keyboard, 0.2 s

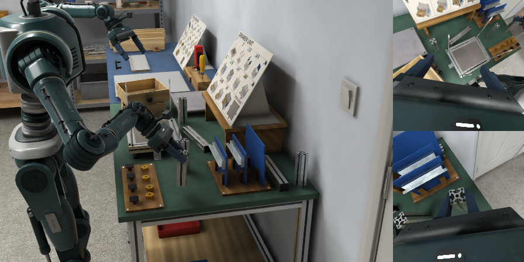R -52 685 1339, 73 68 -12, -14 -2 -99, 30. L -261 489 1886, 57 76 -32, -48 -1 -88, 110. Base. Camera 1641, -1 41 91, 100 2 0

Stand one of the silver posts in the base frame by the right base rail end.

R> a24 r28 w34 k2 q13 j5 x30
